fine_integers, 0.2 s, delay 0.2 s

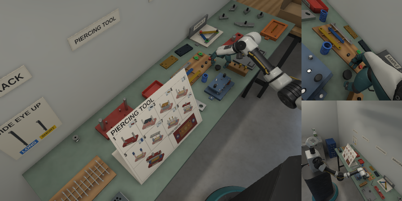R 594 -517 48, 0 0 -100, 99 11 0, 48, tips 15 15 124, 24 79 125, 6 78 125, -10 40 66, -22 39 59. Base. Camera 397 401 917, 35 -46 -82, -82 -58 -2
59365,-51692,4769,-20985,-23371,5,4818,1521,1526,12434,2402,7873,12547,623,7815,12538,-1008,4018,6576,-2174,3948,5936,0,0,0

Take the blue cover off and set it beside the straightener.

57358,-47711,9273,-21143,-23224,2,7918,1522,-161,12436,2402,9472,12547,623,9514,12538,-1012,4007,6569,-2163,3956,5918,-14,-5,-1
